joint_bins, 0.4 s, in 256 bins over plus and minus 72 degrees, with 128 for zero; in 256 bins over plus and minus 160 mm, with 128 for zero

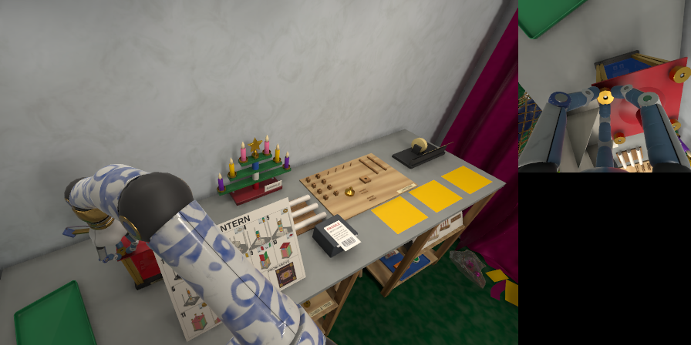R joints -29 46 1 76 -3 54 77, 569 282 204, 9 1 -100, 69 -72 5, 19, tips 0 -17 146, 16 10 146, -14 9 146. Torso joints 580. Base. Camera 16 114 857, 68 -34 -65, -45 -89 0

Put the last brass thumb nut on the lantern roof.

115 133 110 119 138 138 206 7 128 128 128 128 128 128 128 128 128 127 128 128 128
